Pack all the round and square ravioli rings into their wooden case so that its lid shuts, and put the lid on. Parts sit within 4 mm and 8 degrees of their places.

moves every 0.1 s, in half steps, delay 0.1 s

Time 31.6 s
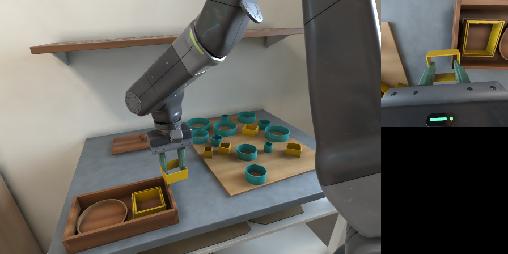C525 R478591370501600500407501464038e525471320

R441500435500512500500
R457500451500508500500
R476504472499504502500
R491508488
R500506497
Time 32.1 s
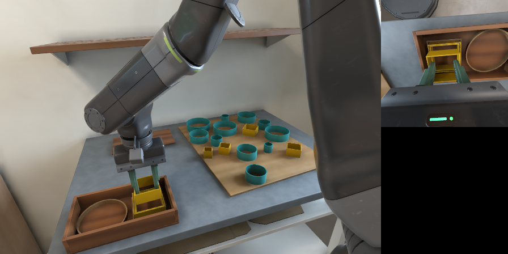C525 R466592357501600500404501471038e521472315

hold
hold
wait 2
R503500502
hold
R504498501
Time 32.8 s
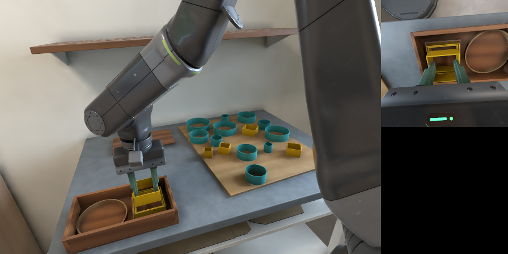C525 R466593357500600500404500471038e520472316

hold
hold
hold
R501504498
R502508497500502500500
R501510498
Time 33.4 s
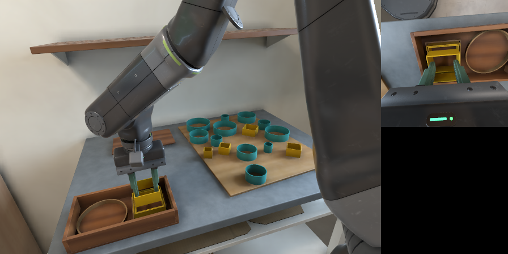C525 R466594357500600500404500471038e520472316

R503510500
R503510500
R503510500
R503514500
R503518500
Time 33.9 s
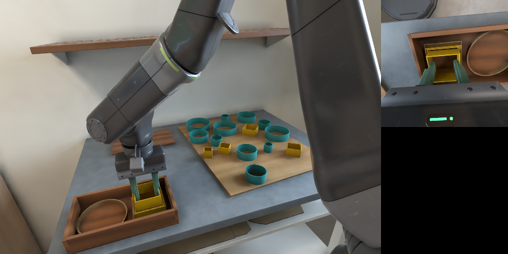C525 R466597357500600500404500472038e518473317

R503522500
R502524501
R502522501
R503516500
hold
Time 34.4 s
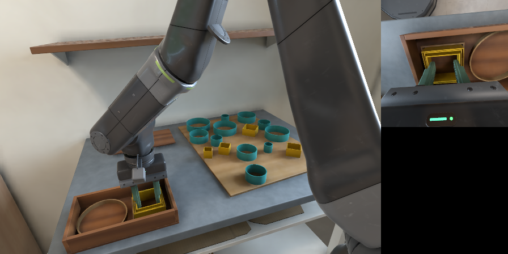C525 R466603357501600500404500472038e514476318

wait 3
R502500501500500500490
R503500500500500500490
R501498498500500500490
R501498498500500500490
R503498500500500500491
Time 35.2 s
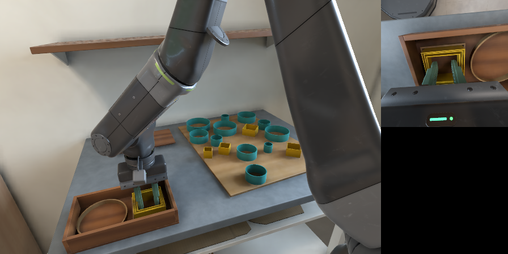C525 R466604357501600500404500472028e514476318

hold
hold
hold
R500492500
R502478501
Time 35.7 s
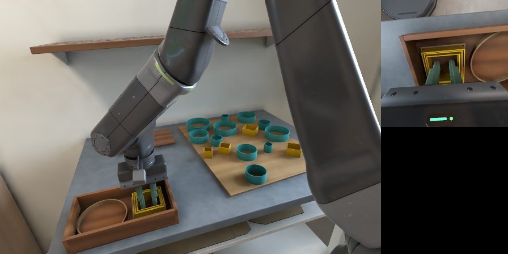C525 R466603357501600500404501472019e514476318

R505462504
R510452507502498501500
R523458522502494501500
R542476544500490500500
R558492563498488499500
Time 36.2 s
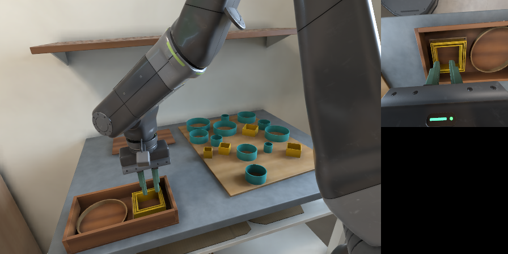C525 R471594362500600500405500468019e522472318

R568498573500484500500
R573498576500482500500
R575498577500482500500
R574500579500482500500
R576500579501484498500
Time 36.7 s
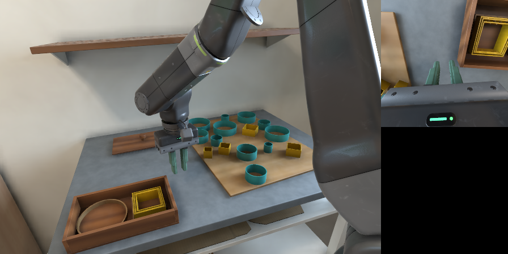C525 R490594383500600499412499453019e529472328

R576498579501484498500
R574498579503482500500
R572500578503482500500
R572500578500482500500
R574498579500484500500
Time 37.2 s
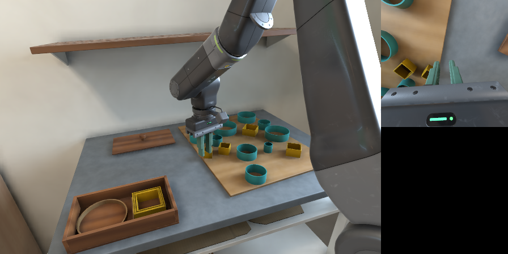C525 R510594404500600499421499439019e535474339

R574498579501484498500
R573498576501482498500
R573500576501482498500
R574498579503484500500
R572498578502484501500
